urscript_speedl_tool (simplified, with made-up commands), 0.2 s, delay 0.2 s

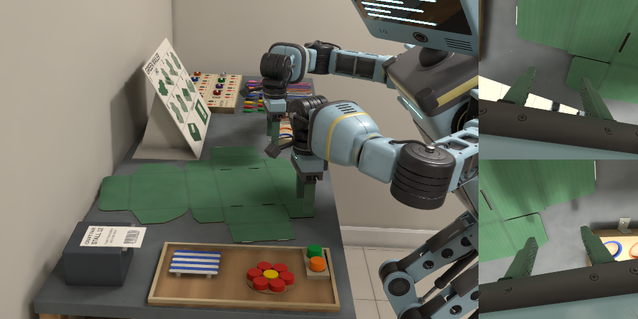R 107 607 1620, 0 100 1, -13 -1 99, 64. L 159 607 1212, 1 100 0, -13 0 99, 64. Base. Camera 665, 1 39 92, 100 -2 0

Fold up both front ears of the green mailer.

right: speedl(in_tool([-0.001, -0.002, 0.004, 0.00, -0.01, 0.00]), a=5)
right: rq_move(248)
left: speedl(in_tool([0.001, -0.001, 0.003, 0.01, -0.01, 0.00]), a=5)
left: rq_move(248)
set_base([0.000, 0.000, 0.00])
